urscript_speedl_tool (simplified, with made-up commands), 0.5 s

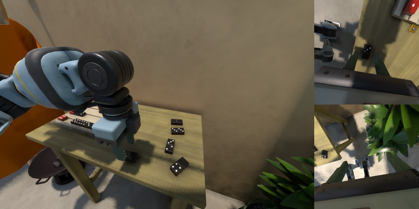R 290 123 65, 0 100 0, 92 0 -38, 110. L -87 251 195, 0 100 1, 25 0 97, 44. Base. Camera 297, 0 50 87, 100 0 0

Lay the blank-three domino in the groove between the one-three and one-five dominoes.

right: speedl(in_tool([0.000, 0.000, 0.000, 0.00, 0.00, 0.00]), a=5)
right: rq_move(0)
left: speedl(in_tool([-0.004, -0.001, 0.010, 0.00, 0.00, 0.00]), a=5)
left: rq_move(152)
set_base([0.000, 0.000, 0.000])
